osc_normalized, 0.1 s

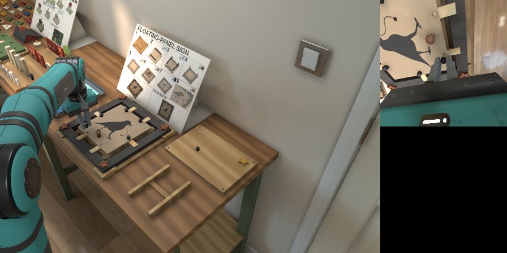R 702 -210 876, -1 0 -100, -35 94 0, 13. Base. Camera -246 -197 1642, 68 -31 -67, -41 -91 0

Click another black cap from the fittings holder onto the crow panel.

[0.000, 0.000, 0.000, 0.000, 0.000, 0.000, 1.00, 0.000, 0.000, 0.000]
